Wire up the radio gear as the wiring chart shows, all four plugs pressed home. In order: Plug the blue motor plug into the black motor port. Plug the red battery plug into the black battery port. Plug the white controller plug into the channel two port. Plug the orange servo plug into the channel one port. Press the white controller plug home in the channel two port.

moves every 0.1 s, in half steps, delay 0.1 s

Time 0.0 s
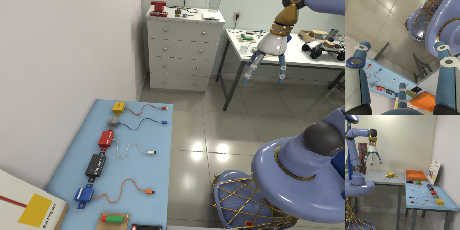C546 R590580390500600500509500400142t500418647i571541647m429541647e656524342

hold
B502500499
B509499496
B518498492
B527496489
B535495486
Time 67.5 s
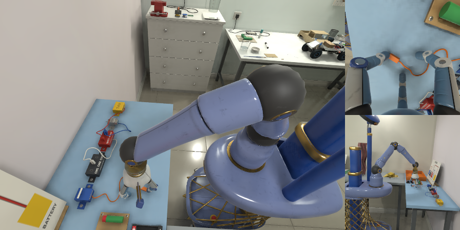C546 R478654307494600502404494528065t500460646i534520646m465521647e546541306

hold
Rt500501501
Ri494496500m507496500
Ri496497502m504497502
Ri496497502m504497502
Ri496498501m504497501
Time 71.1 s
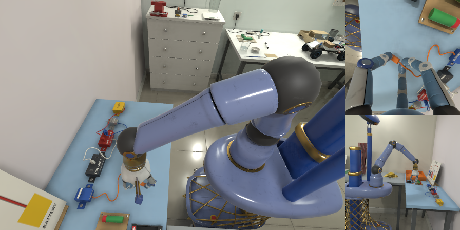C546 R478644307494600502404493528014t500468649i506503645m494503645e551537307

Rt500508500
Rt500509500
Rt500511498
Rt500511498
Rt500511498
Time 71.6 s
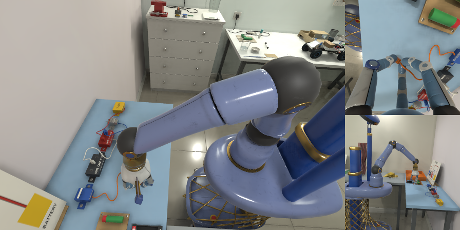C546 R478644307494600502404493528006t500481648i507503645m494503645e551537307

Rt500511497
Rt500511497
Rt500512496
Rt500512496
Rt500512494m504496497
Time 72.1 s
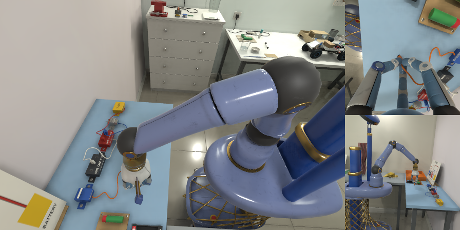C546 R478644307494600502404493528000t500492647i506504645m494506646e551537307

Rt500514493m506492495
Rt500515491m506489494
Rt500516490m505488494
Rt500515490
Rt500514490
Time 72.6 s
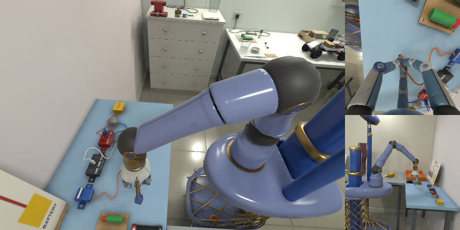C546 R478644307494600502404493528000t500494646i506505645m493506646e551537307

R495490503500494500500
R487478503500486502500
R483472504498476501500
R482472506498468501500
R480476506496462501500
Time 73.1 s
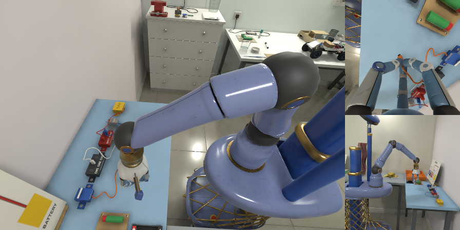C546 R475639308493600500401493509000t500494646i506505645m493506646e550536311

R478478505495460503500
R478480507495460503500
R475480508497460503500
R475484508497460503500
R473486508495460503500
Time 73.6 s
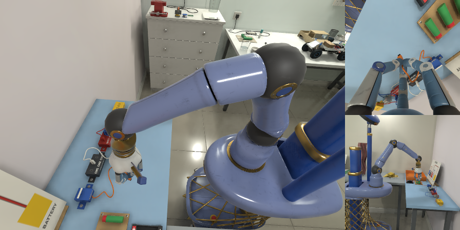C546 R469634310492599493404490473000t500494646i506505645m493506646e547536316

R473486508495460503500
R473486508498460501500
R473486508497460503500
R473488508495460503500
R473490510495460503500
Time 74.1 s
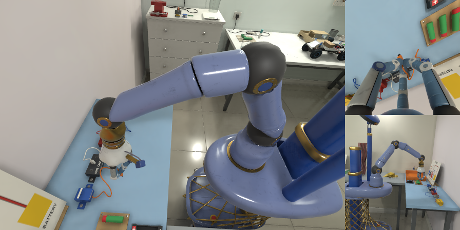C546 R462631312494599487420487441000t500494645i506505645m493506646e542537321

R471490510495460503500
R471492510497460503500
R471494510497460503500
R470494507495460503500
R469496509495460503500
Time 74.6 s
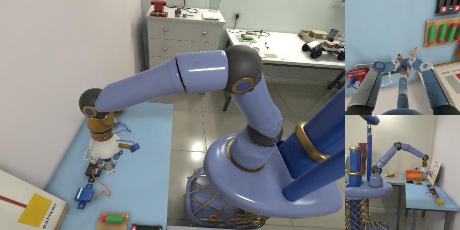C546 R455629314497599483444484419000t500494645i506505645m493506646e535542326

R471496510497462503500
R471498510497462503500
R469500509497460503500
R469502511495460503500
R469502509495460503500e463538510
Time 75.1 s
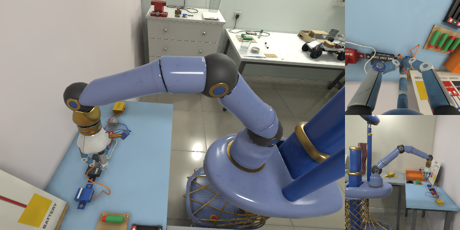C546 R446629317502598479480480404000t500494645i506505645m493506646e526549330

R469502509497460503500
R469504509497460503500
R471506511495460503500
R471508510495460503500
R471512508497462503500
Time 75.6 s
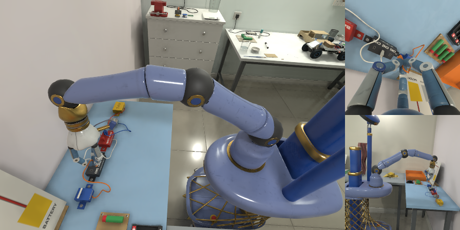C546 R439630319507597478513478403000t500494645i506505645m493506646e516562333

R469516509498464501500
R467522511498468501500
R471534510498478501500
R478540507
R487530503e480580507
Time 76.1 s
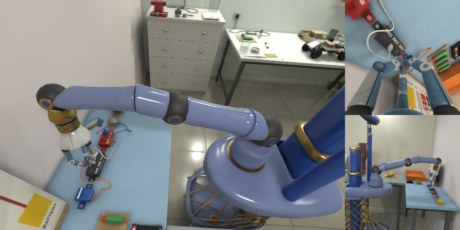C546 R432637321511597479535477409000t500494645i506506645m493506646e506585336

R494514501e491544504
hold
R500500500
hold
hold
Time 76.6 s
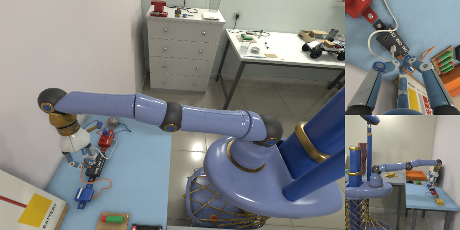C546 R431639321511597479535476409000t500494645i506505645m493506646e505591337

hold
R500502500491496502500e505466505
R501506502485490503500
R505508505483488504500
R503510505483488504500
Rt500502499i497496498m505494497
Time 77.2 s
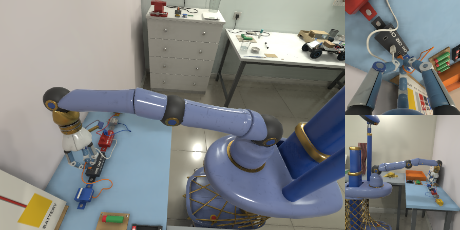C546 R432641321511594469542467416000t500494645i506505645m493506646e507583340

R500500502496498501500t500503499i495493497m506492496
Rm506490495
R500500500t500506498i497497498m506489494
Rt500508497i498499499m506489494
Rt500510496m506489494
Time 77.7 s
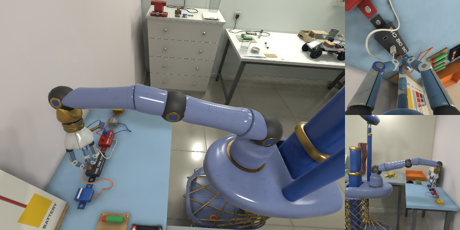C546 R432641321511594467543466417000t500493646i506503645m493505646e507583341

R500500502500500498500
R500500502501500496500
R500504500503498497500
R502506499
R501506496
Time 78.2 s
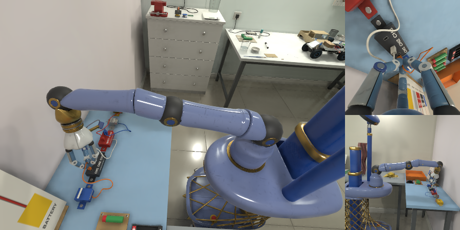C546 R432641321513594469543466416000t500494647i506504646m493505646e505590340

R501506496
R499508498
R500508500
hold
Rt500503496m507493495
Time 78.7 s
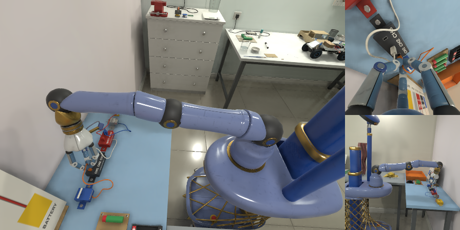C546 R432642321513594468544466417000t500494646i506504646m493506646e505590340

R500508500m508492495
Rt500502496m507491494
Rt500505495i496497497m505494496
R500506500t500508495i494497496
R500500500t500511496i493497496
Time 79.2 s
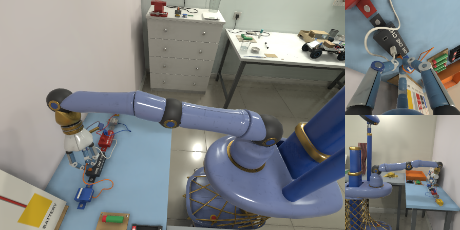C546 R432642321513594468544466417000t500492644i505503645m493505645e505590340

R501494502
R503492505t500504500i499499499
R502494507i499498499
R501500504
R500504502t500504498
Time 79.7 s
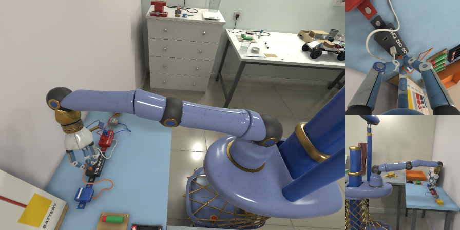C546 R432641322513594469543466417000t500494646i506504645m492506646e505589341

R500508500t500505497
R500510500t500506497
Ri497497498
Ri495495497
R500506500
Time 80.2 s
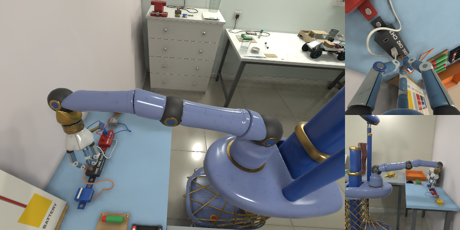C546 R432642322513594468543466417000t500495645i506504645m493507646e505588341

hold
hold
R500500500
R500494500
Rt500502499i498498499
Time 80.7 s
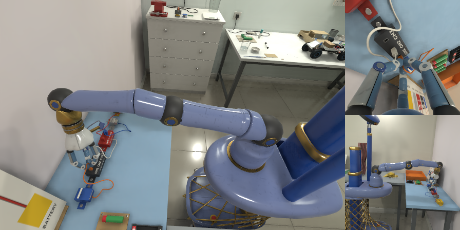C546 R432642322513594469543466417000t500494645i505504645m493506646e505589340

R498496501t500503498e495536503
R498500501e495530503
R500504500t500505497e496508501
R502506499e500488500
R500510500t500507496i498498498e502490499
